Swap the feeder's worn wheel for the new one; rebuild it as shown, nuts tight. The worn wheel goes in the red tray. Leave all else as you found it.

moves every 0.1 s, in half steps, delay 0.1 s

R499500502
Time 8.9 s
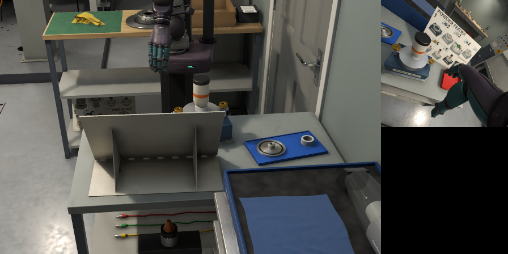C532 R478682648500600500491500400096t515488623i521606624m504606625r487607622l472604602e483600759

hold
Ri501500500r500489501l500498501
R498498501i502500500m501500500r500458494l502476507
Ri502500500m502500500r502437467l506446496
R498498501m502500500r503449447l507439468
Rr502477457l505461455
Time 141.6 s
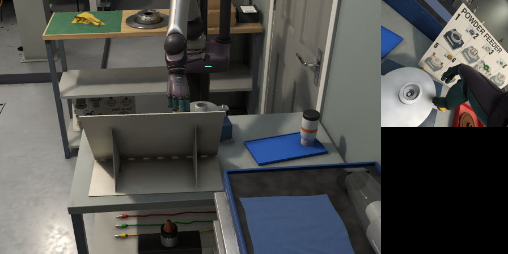C532 R494709601500600500508500400045t522514625i524574625m506575625r490540566l479539559e495617707

R466498497t491507499
R464498511t489504499
R469500523t489499500
R482502530t491494501
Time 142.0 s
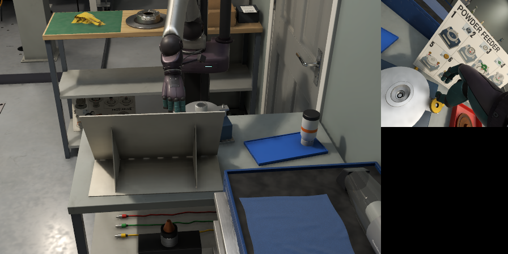C532 R490708599500600500508500400032t519527623i524574625m506575625r490540566l479539559e493618706

R493502535t494490502
R508502533t498488502
R519502530t502488502
R528502520t505489501
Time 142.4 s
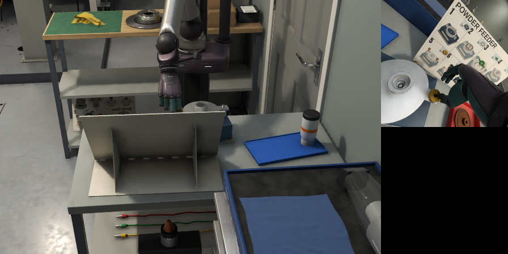C532 R487708604500600500508500400034t508525623i524574625m506575625r490540566l479539559e492616709

R533500507t508493501
R533500494t510497501
R529500483t511503501
R519500476t510509500
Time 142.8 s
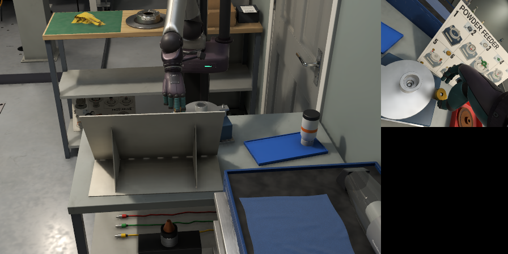C532 R492709606500600500509500400051t509508624i524574625m506575625r490540566l479539559e494615710

R508498471t507513500
R511498480500484500500t502515499
R531498502500454500500t498515499
R534500536500422500500t496510499
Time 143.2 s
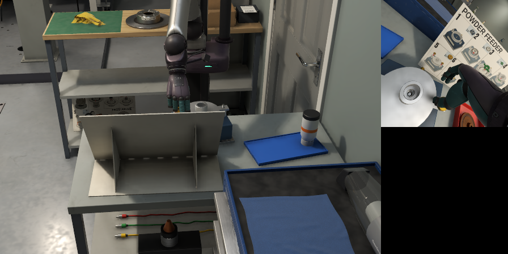C532 R495709602500600501510501401044t522515625i524574625m506575625r490540566l479539559e495617707

R513496568498398499500t496502500
R479494571499382498500t497497500
R449494545501372498500t497496500
R441494511499388496500
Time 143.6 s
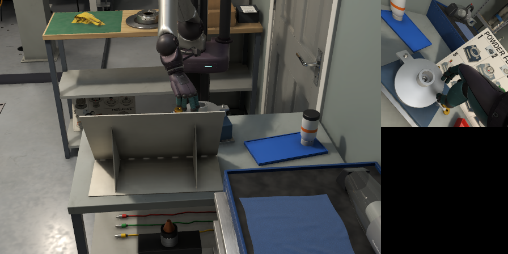C532 R498709609499600501558501419037t516523624i524575625m506575625r490540566l479539559e478619709

R455498497501428496500t499498500
hold
R495498505500490500500
R501498504
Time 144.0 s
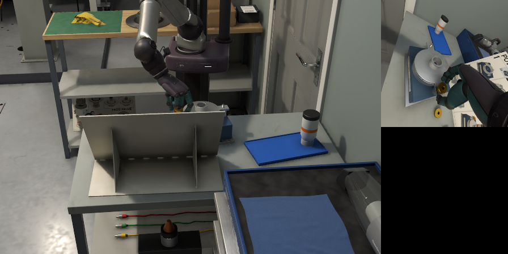C532 R490709610500600500590500457040t515519624i524575625m506575625r490540566l479539559e466630703

hold
hold
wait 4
Rt500504500i500496500m500495500
hold
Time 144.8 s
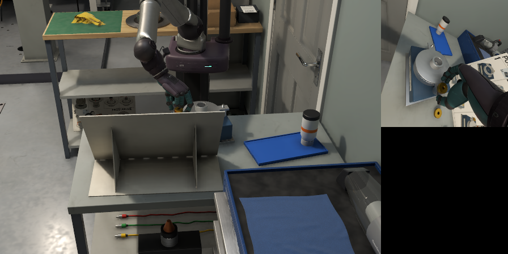C532 R490709611500600500591500458040t515519624i524575625m506575625r490540566l479539559e466630703

R501498502t500504500i500496500m500495500
Rt500503500i500496500m500495500
Rt500503500i500496500m500495500
Rt500503500i500496500m500495500
